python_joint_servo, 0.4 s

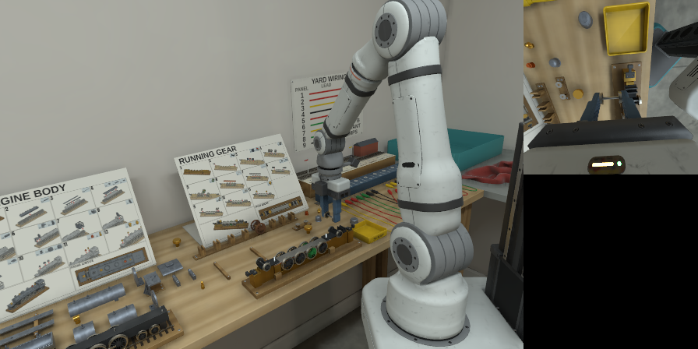R joints 63 7 132 0 41 78, 219 -319 950, 0 0 -100, -63 78 0, 37. Torso joints 466. Base. Camera 289 590 1403, 13 -94 -33, -99 -11 -9
arm.servo_j([1.106, 0.121, 2.309, -0.004, 0.708, 1.361])
arm.gripper.move(0.037)
torso.move(0.466)
base.move(0.000, 0.000, 0.000)

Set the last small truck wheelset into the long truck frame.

arm.servo_j([1.138, 0.043, 2.416, -0.008, 0.685, 1.332])
arm.gripper.move(0.027)
